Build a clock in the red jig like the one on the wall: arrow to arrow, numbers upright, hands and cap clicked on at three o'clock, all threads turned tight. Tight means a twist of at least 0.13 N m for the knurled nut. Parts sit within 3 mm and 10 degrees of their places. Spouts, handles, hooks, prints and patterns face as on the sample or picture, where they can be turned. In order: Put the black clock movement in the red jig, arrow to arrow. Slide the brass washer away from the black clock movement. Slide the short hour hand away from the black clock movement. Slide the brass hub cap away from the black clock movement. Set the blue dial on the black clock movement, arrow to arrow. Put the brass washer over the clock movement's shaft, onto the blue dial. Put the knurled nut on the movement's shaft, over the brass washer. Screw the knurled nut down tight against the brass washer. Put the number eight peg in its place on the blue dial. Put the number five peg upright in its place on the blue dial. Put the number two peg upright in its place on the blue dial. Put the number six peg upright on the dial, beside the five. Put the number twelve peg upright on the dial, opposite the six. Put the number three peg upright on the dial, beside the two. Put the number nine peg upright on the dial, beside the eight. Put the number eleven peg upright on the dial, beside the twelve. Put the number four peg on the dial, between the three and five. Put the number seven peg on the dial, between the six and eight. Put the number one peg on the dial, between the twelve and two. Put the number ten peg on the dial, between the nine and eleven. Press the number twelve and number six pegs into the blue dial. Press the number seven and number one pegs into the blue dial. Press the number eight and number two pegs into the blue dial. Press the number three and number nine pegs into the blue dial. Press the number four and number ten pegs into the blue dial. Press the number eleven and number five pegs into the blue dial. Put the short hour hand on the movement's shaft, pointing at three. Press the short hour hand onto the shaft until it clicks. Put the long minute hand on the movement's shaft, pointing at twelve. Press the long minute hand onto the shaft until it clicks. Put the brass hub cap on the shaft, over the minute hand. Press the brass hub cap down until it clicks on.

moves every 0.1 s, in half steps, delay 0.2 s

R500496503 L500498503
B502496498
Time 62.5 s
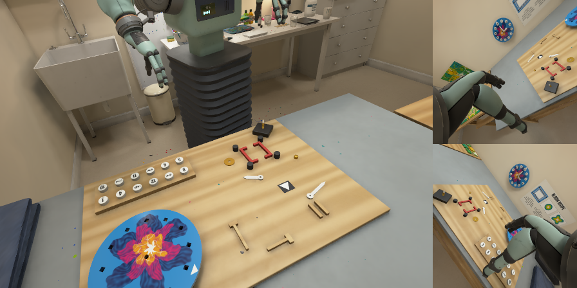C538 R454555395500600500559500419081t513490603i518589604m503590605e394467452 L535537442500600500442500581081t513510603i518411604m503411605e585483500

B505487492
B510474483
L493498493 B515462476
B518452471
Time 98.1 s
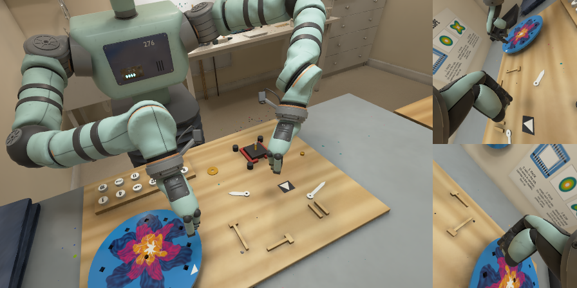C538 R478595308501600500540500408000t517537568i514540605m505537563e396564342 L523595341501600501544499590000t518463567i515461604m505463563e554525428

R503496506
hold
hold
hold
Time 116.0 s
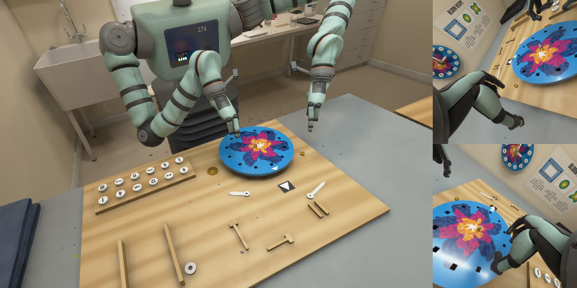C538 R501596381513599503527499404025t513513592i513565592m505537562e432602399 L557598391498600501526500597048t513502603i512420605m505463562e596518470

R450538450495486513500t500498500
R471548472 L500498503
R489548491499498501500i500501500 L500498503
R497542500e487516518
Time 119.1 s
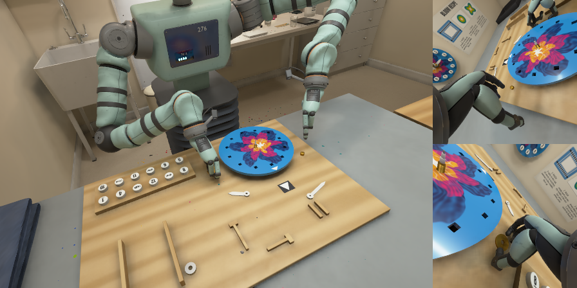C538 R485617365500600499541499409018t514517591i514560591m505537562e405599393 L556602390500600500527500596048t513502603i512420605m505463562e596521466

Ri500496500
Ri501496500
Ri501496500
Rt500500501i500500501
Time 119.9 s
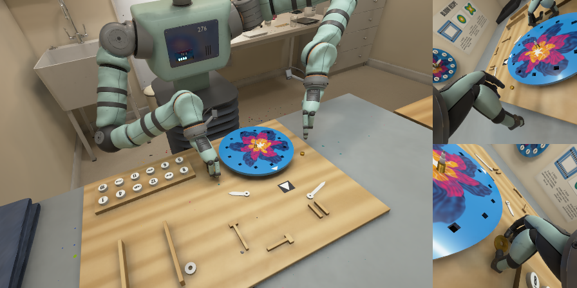C538 R485617365500600500541500409018t513515591i515555591m505537562e405599393 L556602390500600500527500596048t513502603i512420605m505463562e596521466

R500460503t500502500m500500497
R503438503
R522434512500496500500t500501500i500498500m500500498e550490480 L499496501
R554444528500492500500e576488481
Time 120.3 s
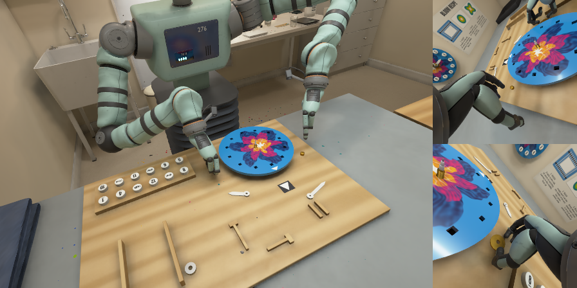C538 R485611365500600500541500409013t514519590i515552590m506537558e409599392 L556602390500600500527500596048t513502603i512420605m505463562e596521466

R582462541500488500500t501505500i500497501m500500505
R596480549500484500500i500496501
R586492545500486500500t501505500i500496501
R543496525t500504500i500496500
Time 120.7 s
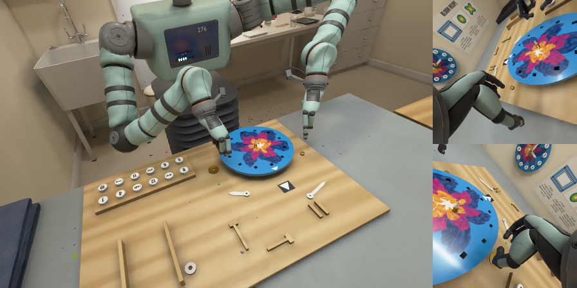C538 R499601371500600500547500412009t514522590i515550591m506536559e427597390 L556602390500600500527500596048t513502603i512420605m505463562e596521466

R508498509t500504500i501495500
R496498501t500504500i501495500
Rt500504500
Rt500504500
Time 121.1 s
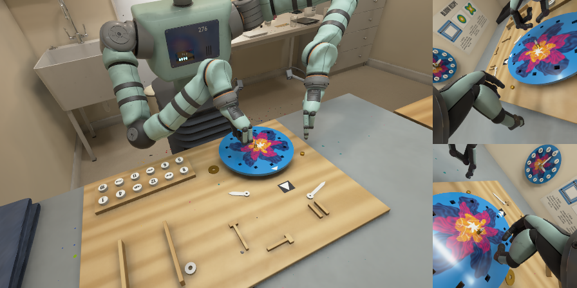C538 R508601376500600500551500414002t515527590i516545592m506537562e432596391 L556602390500600500527500596048t513502603i512420605m505463562e596521466

Rt500504500
R499492501t500497500i498510500 L499490501
R499482501t499491500i498515500 L496478501
R497476503t499487501i497518500 L496472501
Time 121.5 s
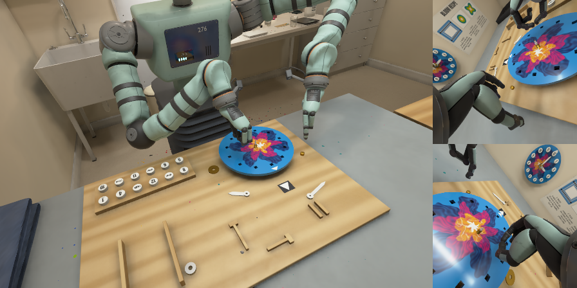C538 R508601376500600500551500414000t515530591i516542592m506537562e432596391 L556602390500600500527500596048t513502603i512420605m505463562e596521466

R496476501t499489501 L497472503
R497482500 L497478503
R499490501t500498499
L497496500
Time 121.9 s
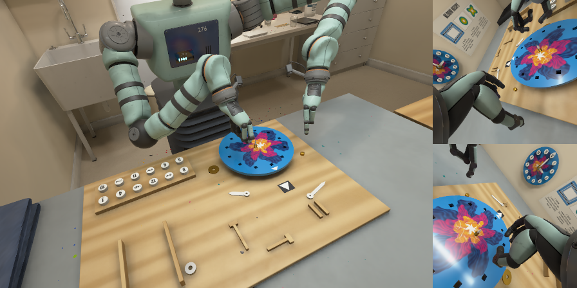C538 R508597376500600500551500414016t514519591i514560592m506537562e434596391 L556597390500600500527500596048t513502603i512420605m505463562e596518468

Rt500500499
hold
hold
hold
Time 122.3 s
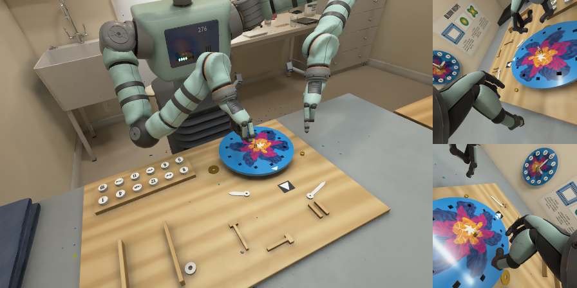C538 R508597376500600500551500414019t514517590i514562592m506537562e435595391 L556596390500600500527500596048t513502603i512420605m505463562e595517468

hold
L497496500
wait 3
R480496494500494500500t499495500i499505499 L497510503
R459496486500488500500 L500522503
R437496474500484500500 L499524501
R422498467500478500500t500498500i500501500 L499520501
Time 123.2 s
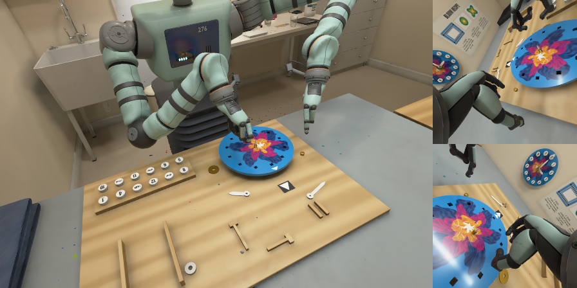C538 R504596374500600500555500416025t513514590i513566591m506537562e430595390 L556599390500600500527500596048t513502603i512420605m505463562e596519467

R419516467500476500500 L497510503
R429538471500480500500
R457548483500488500500
R483550497
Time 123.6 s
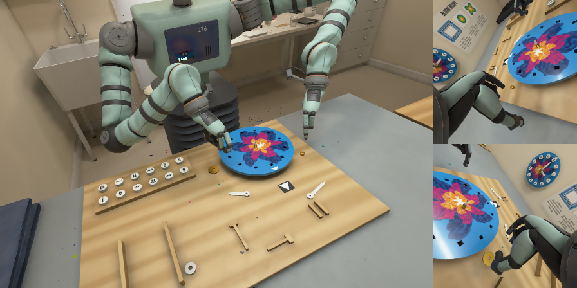C538 R488601367500600500568500426027t513512590i513567591m506537562e409596389 L556602390500600500527500596048t513502603i512420605m505463562e596521467

R497544500
R501532501
R500516503
hold
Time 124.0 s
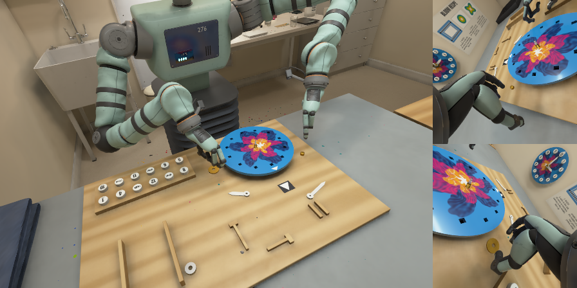C538 R486610366500600500569500428027t513512590i513567591m506537562e404599393 L556602390500600500527500596048t513502603i512420605m505463562e596521467

hold
R499498501 L499498501
hold
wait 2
R499510501
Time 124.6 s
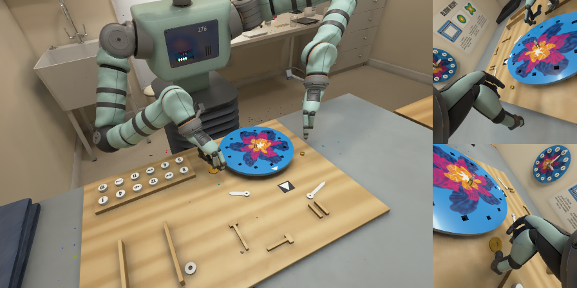C538 R486612366500600500569500428027t513512590i513567591m506537562e403600394 L556602390500600500527500596048t513502603i512420605m505463562e596521467

R499522501
R500524503
R500518503
R499508501
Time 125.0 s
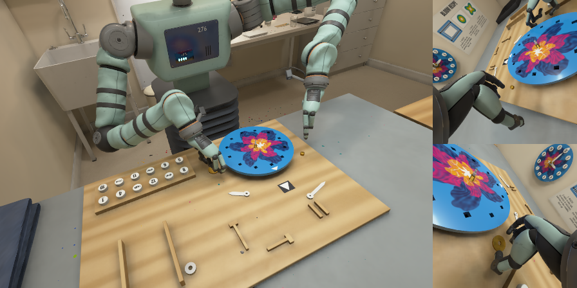C538 R486616366500600500569500428027t513512590i513567591m506537562e402601396 L556602390500600500527500596048t513502603i512420605m505463562e596521467

hold
hold
Rt501504500i501495500
hold
hold
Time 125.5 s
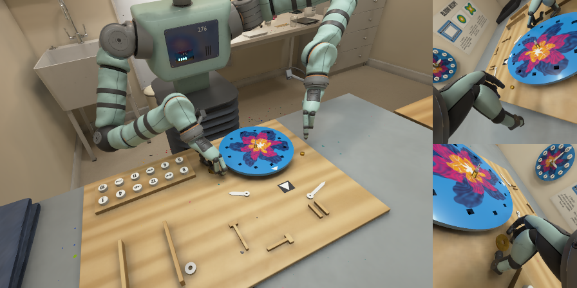C538 R486617366500600500569500428026t513513590i513566591m506537562e402601397 L556602390500600500527500596048t513502603i512420605m505463562e596521467

Rt500503500i500495500
hold
Ri500496500
Rt500502500i500496501
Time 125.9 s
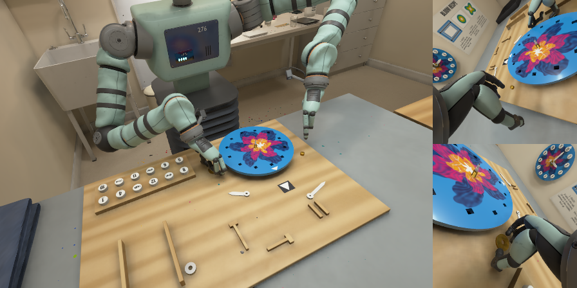C538 R486617366500600500569500428020t514516590i514561591m506537562e402601397 L556602390500600500527500596048t513502603i512420605m505463562e596521467

Rt500502500i500496501
Rt501504500i501496501
Rt500499500i500499500
Rt500502499i500497499m500500499
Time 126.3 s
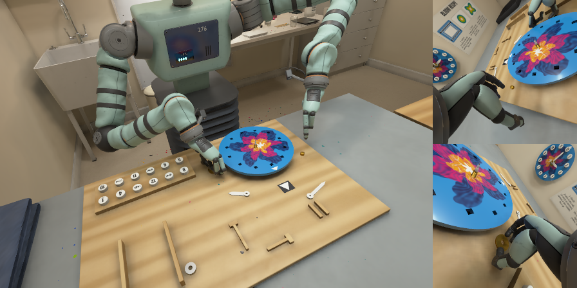C538 R486617366500600500569500428016t514519590i514558592m506537562e402601396 L556602390500600500527500596048t513502603i512420605m505463562e596521467

Rt500503499m500500497
R499494501t500504499i501496499
R499480501m500500497
R500460503t500504499i501495498m500500497
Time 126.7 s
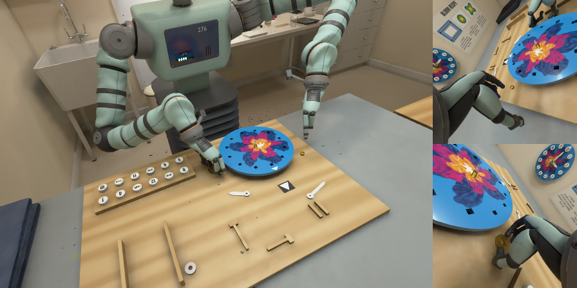C538 R486617366500600500569500428015t514520590i514557592m506537560e402601396 L556602390500600500527500596048t513502603i512420605m505463562e596521467

R503440503
R521434511
R553442527t500502500i500498500m500500497
R581462539t500500501i499500502m500500506
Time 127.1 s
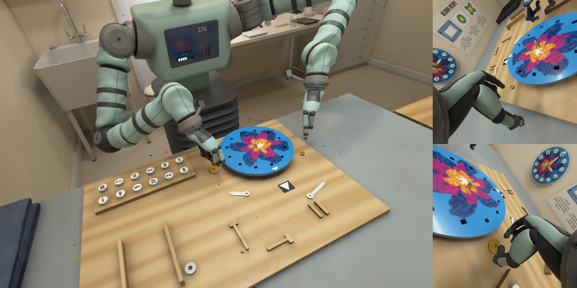C538 R488606367500600500569500428009t514523589i515553590m506537557e407598392 L556602390500600500527500596048t513502603i512420605m505463562e596521467

R598482545t501503501i500497502
R596492547t500504500i500497501
R574496537i501495500
R535496519t500503500i501495500
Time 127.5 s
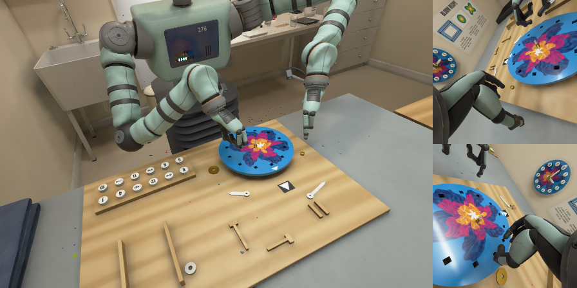C538 R505601375500600500569500428007t514525590i515551592m506536562e423597390 L556602390500600500527500596048t513502603i512420605m505463562e596521467

R505498506t500503500i500495500
Ri500495500
Rt500503500
Rt500504500i500497499
